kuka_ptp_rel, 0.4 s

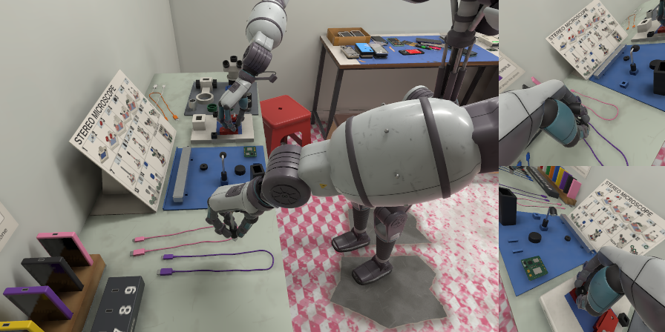R joints 82 60 -101 112 33 -44 63, 628 -238 857, 0 0 -100, 97 25 0, 12, tips 16 39 152, 34 70 154, 10 74 154. L joints 101 49 -117 85 98 -25 -9, 778 271 913, 0 0 -100, -78 63 0, 5, tips 22 -44 152, 34 -67 154, 9 -71 153. Torso joints 546. Base. Camera 882 694 1478, -24 -72 -65, -95 32 -1

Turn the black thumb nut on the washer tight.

R: PTP_REL {A1 -3.13, A2 -2.19, A3 3.19, A4 1.70, A5 -5.53, A6 -13.31, A7 16.78}
R: GRIP(0.1)
R: SET_thumb({thumb_x 1.6, thumb_y -0.4, thumb_z -0.3})
R: SET_middle({middle_x -0.7, middle_y -0.9, middle_z -1.1})
L: PTP_REL {A1 -0.16, A2 -0.04, A3 0.04, A4 -0.12, A5 0.14, A6 0.01, A7 -0.17}
L: GRIP(0.0)
